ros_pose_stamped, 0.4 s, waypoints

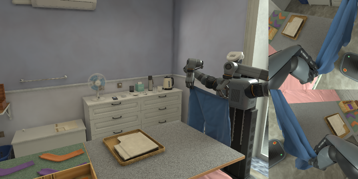R 342 -227 1183, -40 -15 -90, 84 34 -43, 0, tips 16 37 124, 24 50 125, 6 49 125, -13 47 121. L 373 105 1173, -36 23 -90, -75 49 43, 0, tips 16 -34 122, 24 -47 124, 6 -46 124, -13 -48 121. Base. Camera 1615 845 1541, -51 -83 -22, -85 53 -3
right_pose: {position: {x: 0.3418, y: -0.2270, z: 1.1828}, orientation: {x: -0.544, y: -0.810, z: 0.180, w: 0.127}}
right_gripper: {position: 0.0000}
right_thumb: {thumb_x: 0.0164, thumb_y: 0.0371, thumb_z: 0.1239}
right_index: {index_x: 0.0237, index_y: 0.0503, index_z: 0.1249}
right_middle: {middle_x: 0.0056, middle_y: 0.0491, middle_z: 0.1254}
right_ring: {ring_x: -0.0126, ring_y: 0.0473, ring_z: 0.1205}
left_pose: {position: {x: 0.3729, y: 0.1047, z: 1.1730}, orientation: {x: 0.464, y: -0.858, z: -0.194, w: 0.107}}
left_gripper: {position: 0.0000}
left_thumb: {thumb_x: 0.0162, thumb_y: -0.0341, thumb_z: 0.1223}
left_index: {index_x: 0.0235, index_y: -0.0475, index_z: 0.1239}
left_middle: {middle_x: 0.0056, middle_y: -0.0461, middle_z: 0.1240}
left_ring: {ring_x: -0.0126, ring_y: -0.0479, ring_z: 0.1213}
base: {forward: 0.0000, left: 0.0000, turn_left: 0.000}

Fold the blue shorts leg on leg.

right_pose: {position: {x: 0.3509, y: -0.2278, z: 1.1313}, orientation: {x: -0.541, y: -0.810, z: 0.187, w: 0.129}}
right_thumb: {thumb_x: 0.0217, thumb_y: 0.0732, thumb_z: 0.1056}
right_index: {index_x: 0.0218, index_y: 0.0283, index_z: 0.1141}
right_middle: {middle_x: 0.0056, middle_y: 0.0368, middle_z: 0.1186}
right_ring: {ring_x: -0.0121, ring_y: 0.0472, ring_z: 0.1204}
left_pose: {position: {x: 0.3819, y: 0.1042, z: 1.1247}, orientation: {x: 0.463, y: -0.856, z: -0.201, w: 0.111}}
left_thumb: {thumb_x: 0.0205, thumb_y: -0.0641, thumb_z: 0.1086}
left_index: {index_x: 0.0224, index_y: -0.0285, index_z: 0.1148}
left_middle: {middle_x: 0.0056, middle_y: -0.0369, middle_z: 0.1185}
left_ring: {ring_x: -0.0122, ring_y: -0.0479, ring_z: 0.1213}
